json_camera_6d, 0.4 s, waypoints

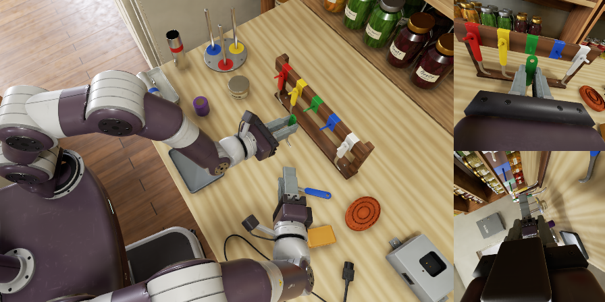R 139 62 711, 7 -78 62, -10 61 78, 35. L 161 -67 791, 85 -38 35, 51 75 -42, 18. Camera 831, -10 -44 -89
{"right": {"position": [0.139, 0.062, 0.711], "rotation": [0.992, 0.118, 0.035, -0.101, 0.614, 0.783], "gripper": 0.035}, "left": {"position": [0.161, -0.067, 0.791], "rotation": [0.109, -0.535, -0.838, 0.507, 0.755, -0.416], "gripper": 0.018}}

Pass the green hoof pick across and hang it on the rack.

{"right": {"position": [0.139, 0.062, 0.711], "rotation": [0.992, 0.118, 0.035, -0.101, 0.614, 0.783], "gripper": 0.035}, "left": {"position": [0.168, -0.072, 0.792], "rotation": [0.108, -0.535, -0.838, 0.507, 0.755, -0.416], "gripper": 0.000}}
